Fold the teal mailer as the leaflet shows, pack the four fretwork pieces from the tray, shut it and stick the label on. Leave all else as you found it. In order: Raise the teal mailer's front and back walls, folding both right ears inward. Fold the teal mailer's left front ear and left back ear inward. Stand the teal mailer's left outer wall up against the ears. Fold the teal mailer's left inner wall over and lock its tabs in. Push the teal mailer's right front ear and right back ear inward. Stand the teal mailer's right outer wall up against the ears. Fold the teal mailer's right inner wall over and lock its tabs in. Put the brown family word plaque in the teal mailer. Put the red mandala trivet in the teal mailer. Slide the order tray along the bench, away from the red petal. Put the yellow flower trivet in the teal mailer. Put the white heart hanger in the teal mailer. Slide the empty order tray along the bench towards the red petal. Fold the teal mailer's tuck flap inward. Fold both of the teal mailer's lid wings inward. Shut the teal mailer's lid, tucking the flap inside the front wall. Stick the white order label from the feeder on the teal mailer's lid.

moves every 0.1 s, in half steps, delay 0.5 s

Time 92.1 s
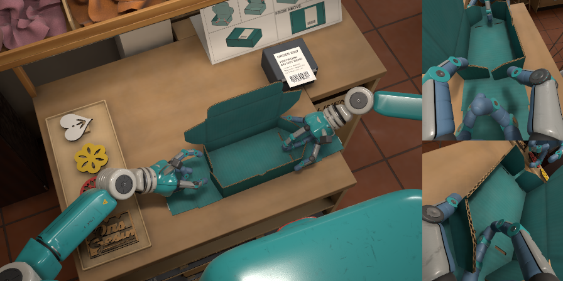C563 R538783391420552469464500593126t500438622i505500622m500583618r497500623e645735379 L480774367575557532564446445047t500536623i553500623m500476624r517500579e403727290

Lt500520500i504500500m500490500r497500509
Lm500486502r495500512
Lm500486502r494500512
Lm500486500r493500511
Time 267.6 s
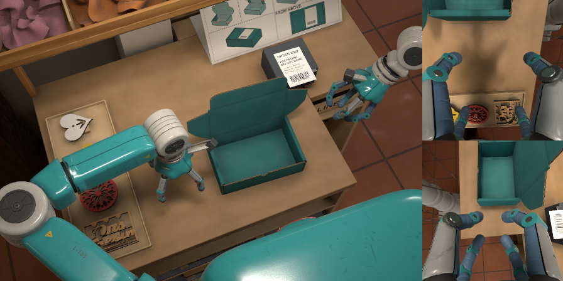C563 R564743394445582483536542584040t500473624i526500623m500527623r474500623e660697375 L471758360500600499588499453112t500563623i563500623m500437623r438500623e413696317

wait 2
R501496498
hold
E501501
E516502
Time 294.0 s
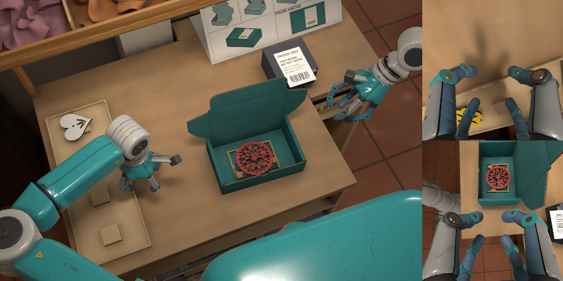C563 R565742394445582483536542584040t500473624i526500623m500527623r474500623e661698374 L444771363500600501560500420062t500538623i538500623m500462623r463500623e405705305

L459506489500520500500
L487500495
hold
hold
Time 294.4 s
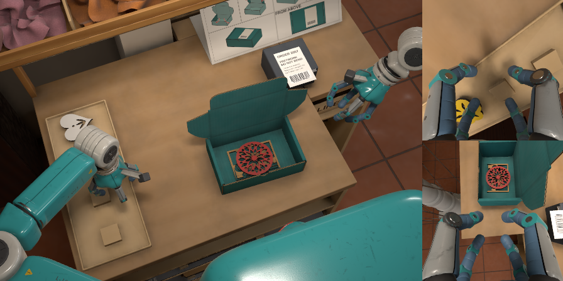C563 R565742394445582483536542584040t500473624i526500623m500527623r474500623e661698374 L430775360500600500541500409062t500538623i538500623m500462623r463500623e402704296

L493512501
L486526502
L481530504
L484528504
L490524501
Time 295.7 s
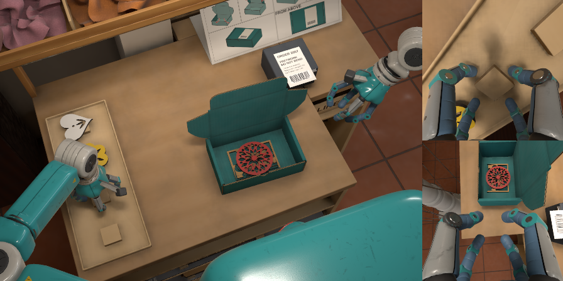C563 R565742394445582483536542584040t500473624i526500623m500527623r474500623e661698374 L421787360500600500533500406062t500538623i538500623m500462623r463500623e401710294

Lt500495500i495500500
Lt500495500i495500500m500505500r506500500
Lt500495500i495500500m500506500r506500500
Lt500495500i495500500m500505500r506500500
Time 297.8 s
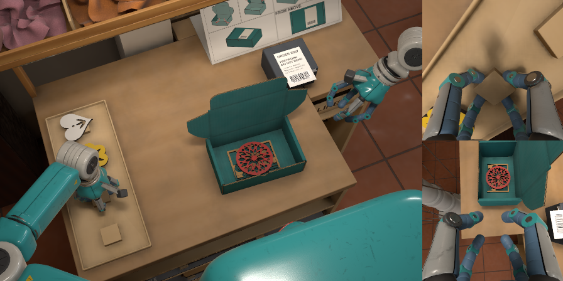C563 R565742394445582483536542584040t500473624i526500623m500527623r474500623e661698374 L421788360500600500533500406039t500528623i524500623m500476623r472500623e401710294

L516496452
L519496444
L519496444
L518496445
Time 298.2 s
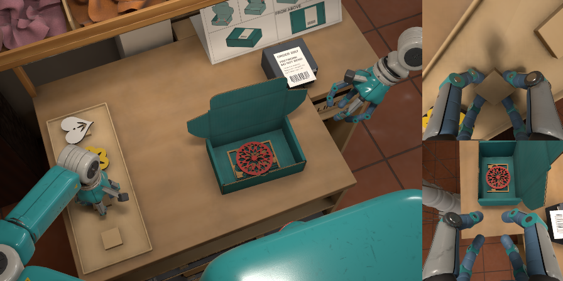C563 R565742394445582483536542584040t500473624i526500623m500527623r474500623e661697374 L422788357500600500533500406039t500528623i524500623m500476623r473500623e401708292

L519496444
L520498446
L520498446
L519498444
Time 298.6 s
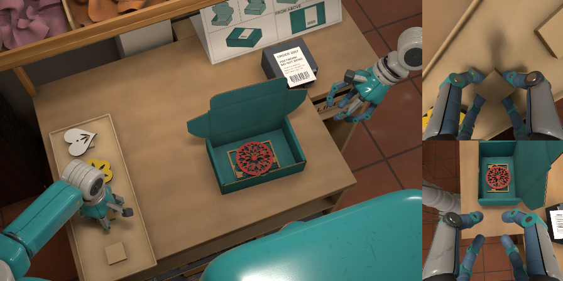C563 R565742394445582483536542584040t500473624i526500623m500527623r474500623e661697374 L426788346500600501533501406039t500528623i524500623m500476623r473500623e399706284

L519498447t500486494i481499491m501520490r521499491
L513498461i481499491m501520490r521499491
L509498475i481499492m501520491
L508498482t500486495i481499492m501520491r521499491
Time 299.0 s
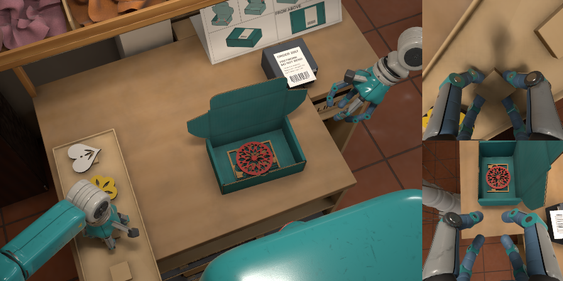C563 R565742394445582483536542584040t500473624i526500623m500527623r474500623e661697374 L430788334500600501533501406039t500528623i524500623m500476623r473500623e398703276

L505496485i481499492m501520491r521499491
L503496489i481499492m501520491r521499491
Li481499492m502520491r521499492
Li481499492m502520491r521499492
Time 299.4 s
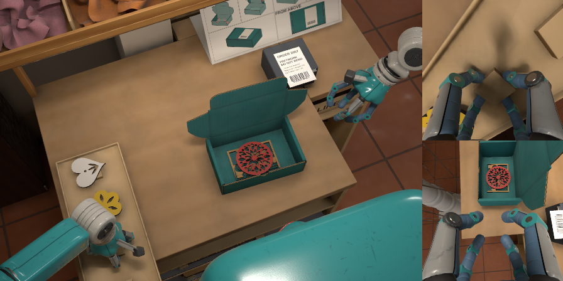C563 R565742394445582483536542584040t500473624i526500623m500527623r474500623e661697374 L433788326500600501533500406038t500528623i524500623m500476623r473500623e398701271

Li481499492m502520491r521499491
Lt500489496i485499494m501516494r516499494
Lt500496499i495500498m500505498r506500498
Lt500501500i501500500m500499500r499500500
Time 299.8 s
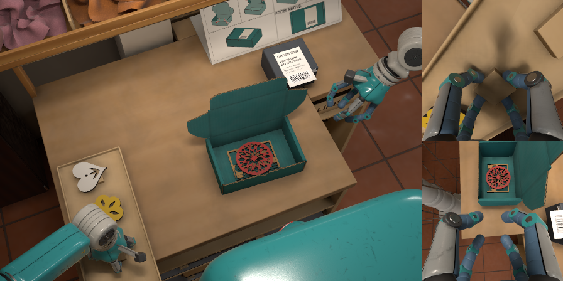C563 R565742394445582483536542584040t500473624i526500623m500527623r474500623e661697374 L434787324500600500533500406038t500528623i524500623m500476623r473500623e398701270

Lt500502500i502500500m500498500r498500500
Lt500503500i503500500m500497500r497500500
Lt500504500i504500500m500496500r496500500
Lt500511500i513500500m500486500r489500500
Lt500518500i521500500m500479500r482500500
Lt500524500i526500500m500474500r476500500
Lt500521500i525500500m500475500r477500500
Lm500483499
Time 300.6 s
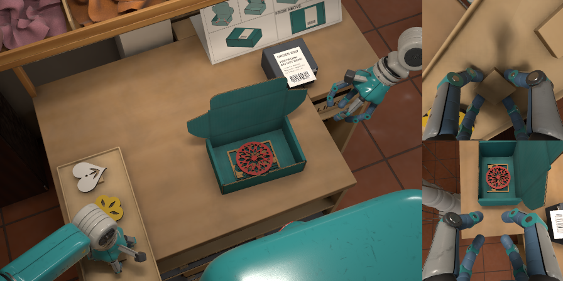C563 R565742394445582483536542584040t500473624i526500623m500527623r474500623e661697374 L434787324500600500533500406046t500532623i528500623m500472623r469500623e398700270

Lr492500499
hold
hold
hold
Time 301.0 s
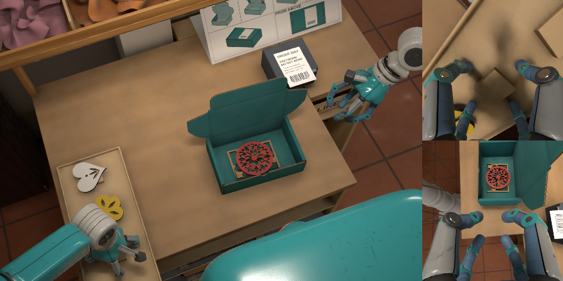C563 R565742394445582483536542584040t500473624i526500623m500527623r474500623e661697374 L434787324500600500533500406097t500557624i554500624m500446624r445500624e398700270

hold
L499496499
L500482497
L501466499
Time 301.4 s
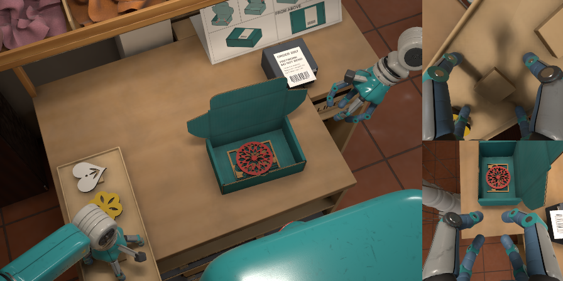C563 R565742394445582483536542584040t500473624i526500623m500527623r474500623e661697374 L434787324500600500533500406111t500562624i562500624m500438623r437500623e398700270

L501458499
L499458501500498500500
L497468511500486500500
L494476522500472500500
L492480529500466500500
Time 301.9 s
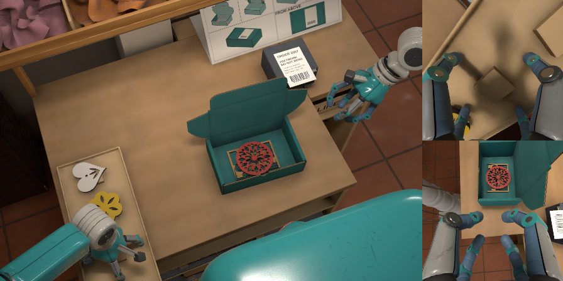C563 R565742394445582483536542584040t500473624i526500623m500527623r474500623e661697374 L434785324500600500533500406111t500562623i562500624m500437623r437500623e398699269

L492480529500466500500
L492482529500466500500
L492482529500466500500e501496521
L492480529501466501500
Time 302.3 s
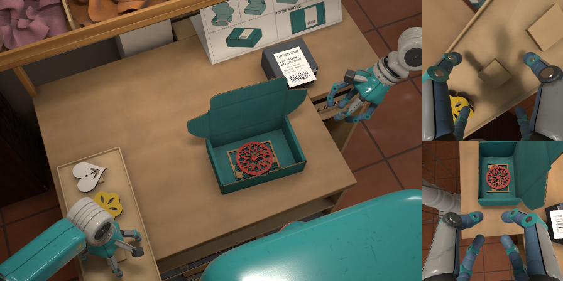C563 R565742394445582483536542584040t500473624i526500623m500527623r474500623e661697374 L433778325500600500540500408111t500562623i562500623m500437623r437500623e398696268

L493480528500466500500
L492482527500466500500
L491482528500466500500
L492480529500466500500
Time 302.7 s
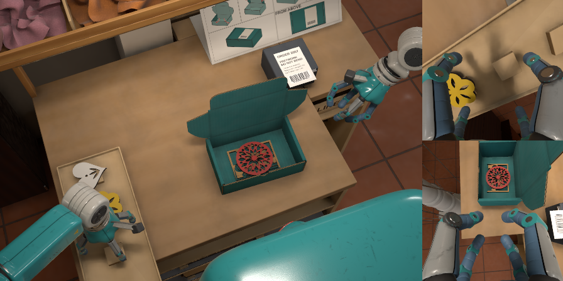C563 R565742394445582483536542584040t500473624i526500623m500527623r474500623e661697374 L431774332500600500562500422111t500562623i562500623m500437623r437500623e398696273

L492482527503470500500
L495488515501482501500
hold
hold
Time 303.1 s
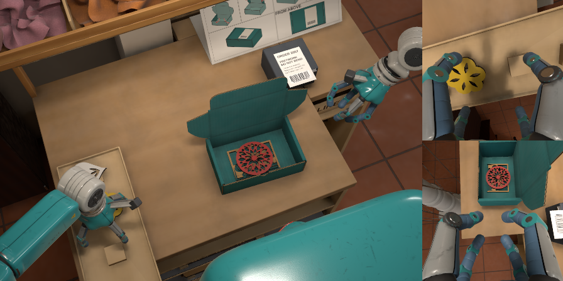C563 R565742394445582483536542584040t500473624i526500623m500527623r474500623e661697374 L429770339500600500581500441111t500562623i562500623m500437623r437500623e398696277

hold
L494518514t500495500i496500500m500505500r505500500
L488536531
L486544538i496500500m500505500r505500500
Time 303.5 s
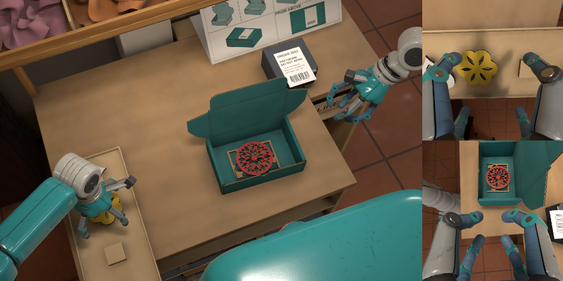C563 R565742394445582483536542584040t500473624i526500623m500527623r474500623e661697374 L428768343499600500590500456111t500562623i562500623m500437623r437500623e399696279

L487544534t500498500i496500500m500503500r503500500
L494548520
L498548504t500497501i492500501m500509501r508500501
L499540499t500499500i499500500m500501500r501500500
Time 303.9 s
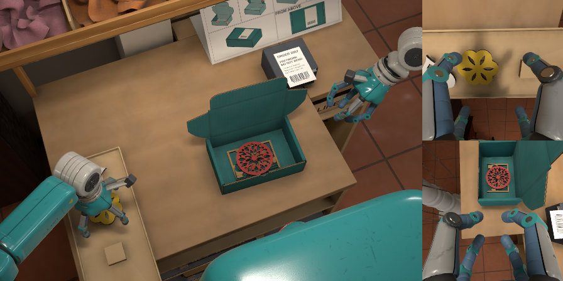C563 R565742394445582483536542584040t500473624i526500623m500527623r474500623e661697374 L427771346499600500590501456107t500560623i561500623m500440623r440500623e399699282

L501530499t500496500i493500500m500508500r508500500
L501516499t500501499i503500499m500497499r497500499
Lm500496500
hold
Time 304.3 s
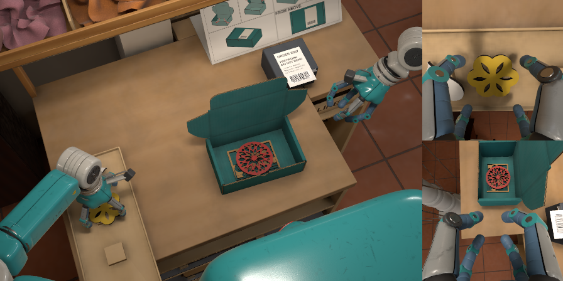C563 R565742394445582483536542584040t500473624i526500623m500527623r474500623e661697374 L425781352500600500590500456100t500557623i556500623m500444623r443500623e400706288

Lr498500500
Lt500494500i495500500m500504500r505500500
Lt500486500i488500500m500511500r513500500
Li488500500m500511500
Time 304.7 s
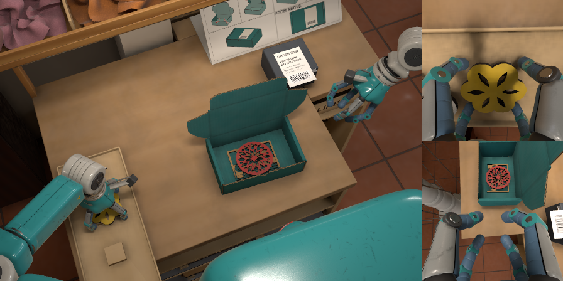C563 R565742394445582483536542584040t500473624i526500623m500527623r474500623e661697374 L425787352500600500590500456094t500555623i553500623m500448623r447500623e400708288

Li488500500m500512500r512500500
Lt500506500i497500500m500502500r504500500
Lt500502500i492500499m500508499r510500499
Lt500494499i485500497m500515497r517500497
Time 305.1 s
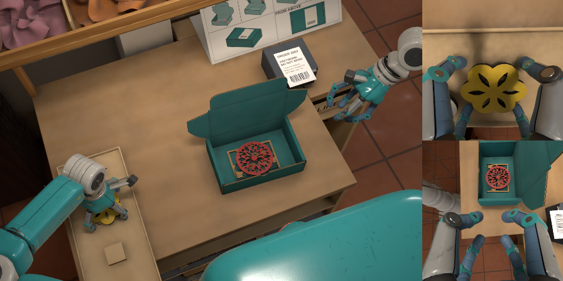C563 R565742394445582483536542584040t500473624i526500623m500527623r474500623e661697374 L425787352499600500590500456088t500550623i551500623m500448623r449500623e400708288

Lt500490499i483500497m500517497r519500497
Lt500486498i480500495m500520495r522500495
Lt500484497i482500496m500516496r521500495
Lm500512497
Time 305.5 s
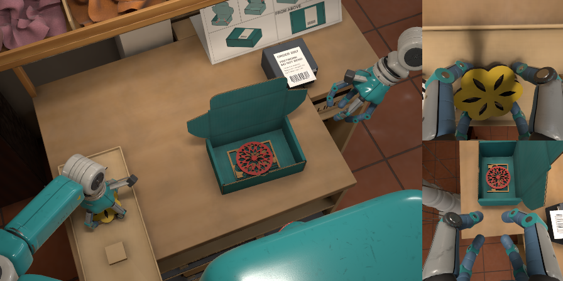C563 R565742394445582483536542584040t500473624i526500623m500527623r474500623e661697374 L425787351499600500590501456074t500547623i540500623m500459623r458500623e400708288

Lt500485497i492500499m500507499r519500495
Lt500488498i497500500m500503500r516500496
Lt500490498i500500501m500500501r513501497
Lt500493499i502501501m499497501r510501498
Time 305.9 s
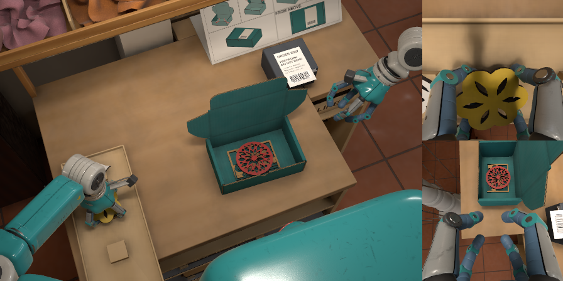C563 R565742394445582483536542584040t500473624i526500623m500527623r474500623e661697374 L425787352499600500590501456052t500540623i525500620m500475620r467500622e400708288

Lt500494499i504501501m499495501r508501498
Lt500495500i504501501m499495502r507501499
Lt500496500i503501501m499496501r506501499
L499496499t500495499i499500500m500499500r507501499
Lt500494499m500502500r508501499
L500494500i497500499m500503499r509501498
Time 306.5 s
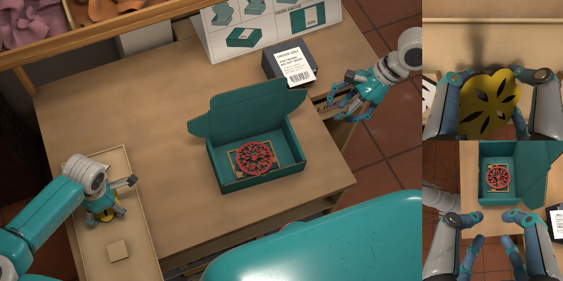C563 R565742394445582483536542584040t500473624i526500623m500527623r474500623e661697374 L425787352499600500590501456054t500540623i527500622m500473621r466500623e400708288

L501492499t500493499r509501498
L501492499t500494499i499500500r508501498
L500490500i501500500m500499500r508501498
L500490500r507501498
L501486499t500495499r507501498
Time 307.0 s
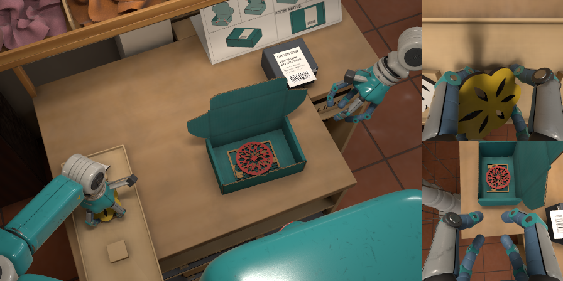C563 R565742394445582483536542584040t500473624i526500623m500527623r474500623e661697374 L425787351499600500590500456057t500541623i528500622m500471622r466500623e400708288

L501478499r507501498
L500460497t500494499i499500500r508501498
L500446497t500492499i497500500m500502500r509502498
L501458499r510502498
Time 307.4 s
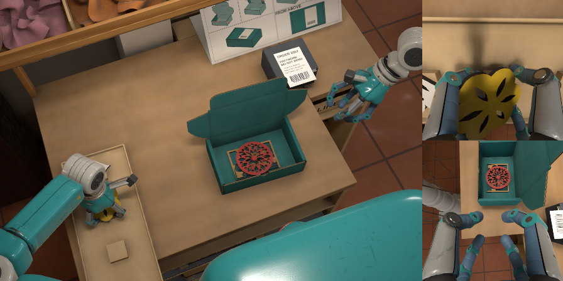C563 R565742394445582483536542584040t500473624i526500623m500527623r474500623e661697374 L425786352499600500590501456055t500541623i528500622m500472621r466500623e400707288

Lt500497500i499500501m500500501r504501500
Lt500501500i504500501m500495501r499500501
hold
hold
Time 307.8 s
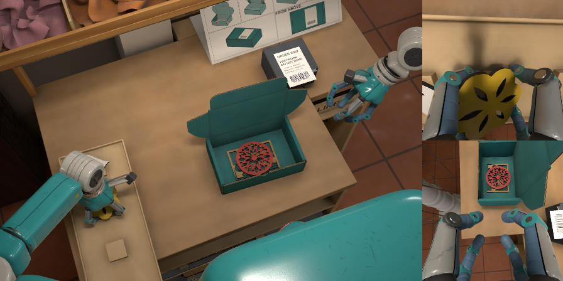C563 R564742394445582483536542584040t500473624i526500623m500527623r474500623e661697374 L425780351499600500590501456055t500540623i528500622m500471621r467500622e399704287

Lm500499501
hold
hold
L503496500
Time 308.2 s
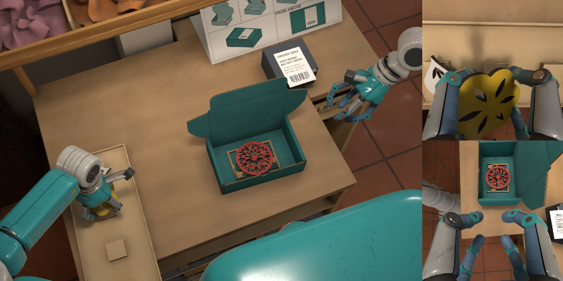C563 R564743394445582483536542584040t500473624i526500623m500527623r474500623e661697374 L425777352499600500590501456055t500538623i530500623m500469622r469500623e399703287

L514488506
L525476512500504500500
L531470515500506500500e503490521
L535470517500506500500e506490527
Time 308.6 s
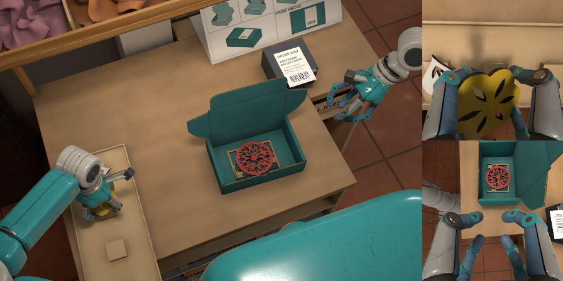C563 R565742394445582483536542584040t500473624i526500623m500527623r474500623e661697374 L425777352499600500590501456058t500538623i531500623m500467623r469500623e399703287

L550474519e509496536
L567480522e514504547
L576480525
L578480525
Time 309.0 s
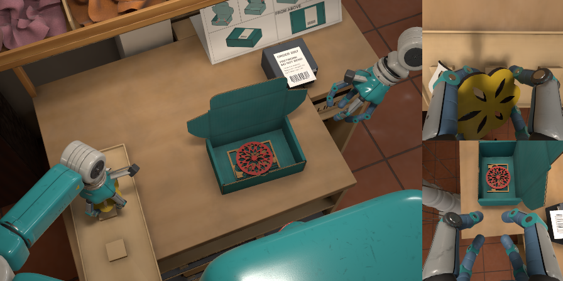C563 R565742394445582483536542584040t500473624i526500623m500527623r474500623e661697374 L429773354500600500589500454058t500538623i531500623m500467623r469500623e400702290

L581484526
L585488527501500499500
L587490531
L587492531
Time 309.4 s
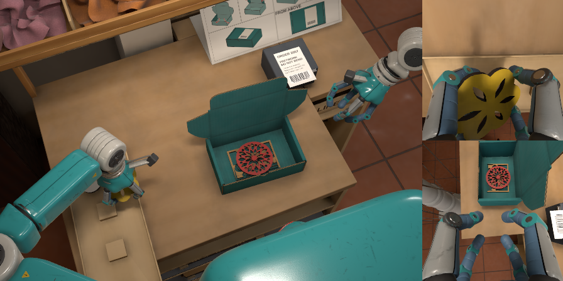C563 R565743394445582483536542584040t500473624i526500623m500527623r474500623e661697374 L443769359499600500588500452058t500538623i531500623m500467623r469500623e403702300

L588492530
L588492527
L592494529
L598498529
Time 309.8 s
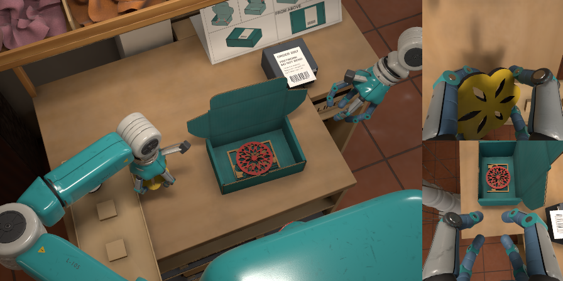C563 R565742394445582483536542584040t500473624i526500623m500527623r474500623e661697374 L461766365500600500588500452058t500538623i531500623m500467623r469500623e410705314

L602502531
L601502529
L602502528
L597502528
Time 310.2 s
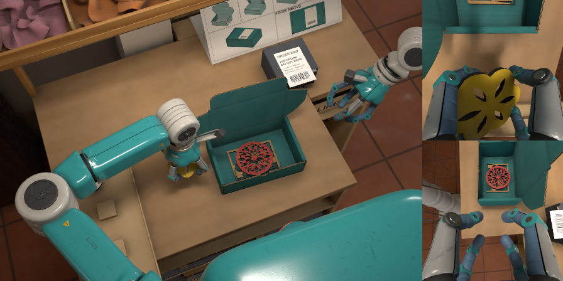C563 R565742394445582483536542584040t500473624i526500623m500527623r474500623e661697374 L481765372500600500588500452058t500538623i531500623m500467623r469500623e423706329

L574508521
L550516516
L536522513
L534522510
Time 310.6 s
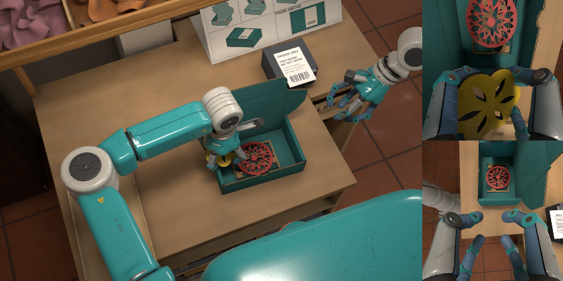C563 R565742394445582483536542584040t500473624i526500623m500527623r474500623e661697374 L503766379500600500588500453058t500538623i532500623m500467623r469500623e441708341

L522530506
L506538503
L499540501
L500538500
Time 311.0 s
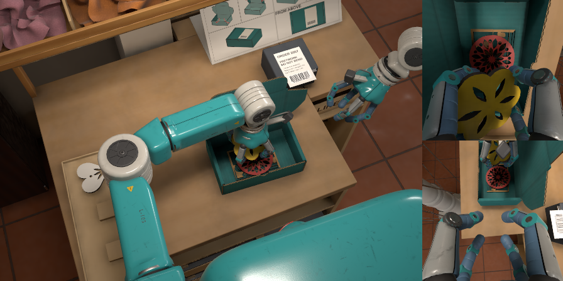C563 R564742394445582483536542584040t500473624i526500623m500527623r474500623e661697374 L516770383500600500588500453058t500538623i532500623m500467623r469500623e454711346

L500536500
L499530499
L500516497
hold
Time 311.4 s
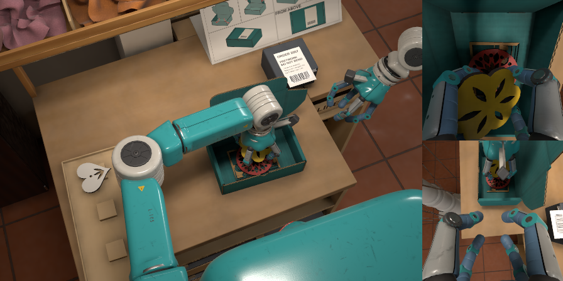C563 R564742394445582483536542584040t500473624i526500623m500527623r474500623e661697374 L519778384500600500588500453058t500538623i532500623m500467623r469500623e457715347

hold
hold
hold
hold
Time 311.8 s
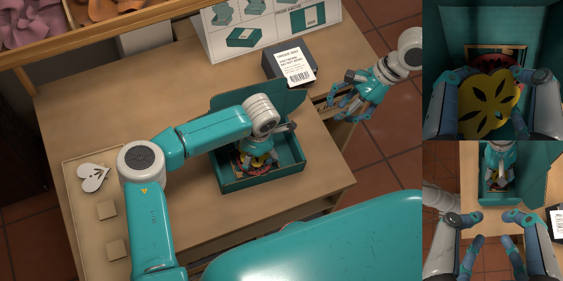C563 R564742394445582483536542584040t500473624i526500623m500527623r474500623e661697374 L518785384500600500588500453058t500538623i532500623m500467623r469500623e458719346

Lt500501500i501500500m500499500r499500500
Lt500503500i503500500m500497500r497500500
Lt500504500i504500500m500496500r496500500
Lt500505500i505500500m500495500r495500500
Lt500511500i515500500m500484500r482500500
Lt500518500i522500500m500476499r471500498
Li523500500m500478499r469500497
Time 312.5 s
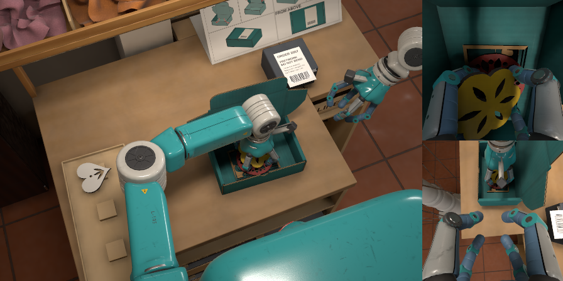C563 R565742394445582483536542584040t500473624i526500623m500527623r474500623e661697374 L519785384500600500588500453058t500539623i532500623m500467623r468500623e458719346

Lt500508500i518500499m500488499r479500497
Lt500501500i506500499m500496500r497500500
Lr506500502
Li498500500m500501500
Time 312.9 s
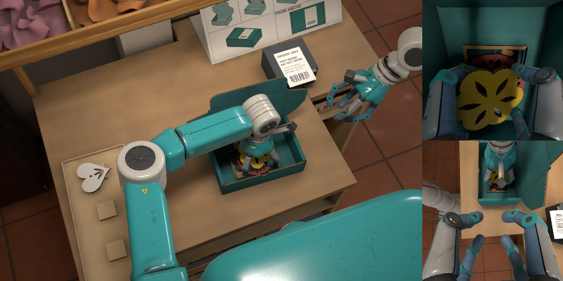C563 R565742394445582483536542584040t500473624i526500623m500527623r474500623e661697374 L519785384500600500588500453078t500548623i542500623m500457624r458500623e458719346

Lm500501500
hold
hold
Lr501500500
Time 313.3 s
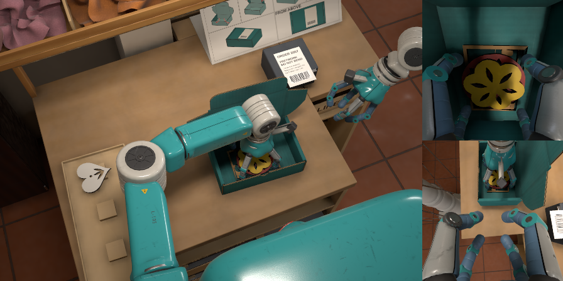C563 R565742394445582483536542584040t500473624i526500623m500527623r474500623e661697374 L519785384500600500588500453105t500559623i561500623m500440623r435500621e458719346

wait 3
L500496500
L500492500
L501486499
L500484497
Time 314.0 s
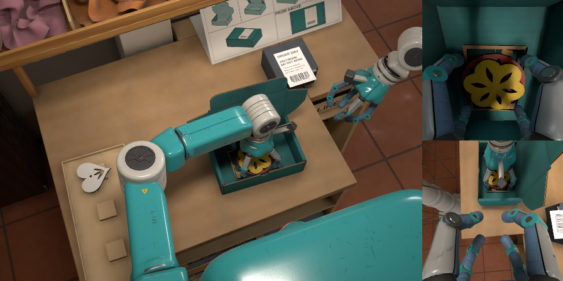C563 R565742394445582483536542584040t500473624i526500623m500527623r474500623e661697374 L519785384500600500588500453104t500558623i559500623m500441623r441500623e458719346

L500484497
L500484497
L501478499
L502452496
L500430494
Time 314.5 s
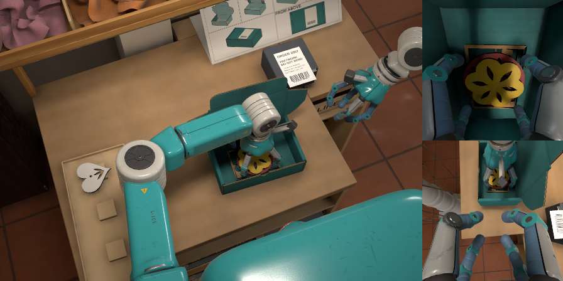C563 R565742394445582483536542584040t500473624i526500623m500527623r474500623e661697374 L519783384500600500588500452104t500558623i559500623m500441623r441500623e458718346

L500446494
hold
L501496499
hold
